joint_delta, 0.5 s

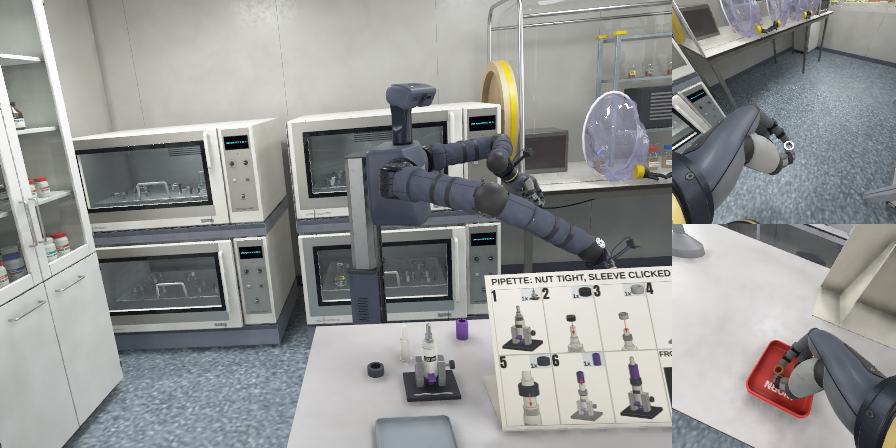R joints 87 32 -124 58 -123 53 -48, 729 -379 919, 36 11 -93, 29 -96 0, 5, tips 16 32 124, 16 60 125, 7 44 65, -10 42 58, -21 41 53. L joints 96 29 -95 124 54 -115 169, 511 122 1129, 52 -17 -84, -32 -95 0, 6, tips 15 -32 124, 15 -60 126, 7 -45 62, -10 -43 56, -22 -42 51. Torso joints 778. Base. Camera 408 -1732 1554, -33 91 -25, 94 32 -8

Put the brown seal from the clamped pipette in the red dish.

R500500500500499500501503t500498500i500503500m500500500r500500499l500500500 L500500500500500500500494t500492498i501508498m500500500r500501500l501501500 B500500500
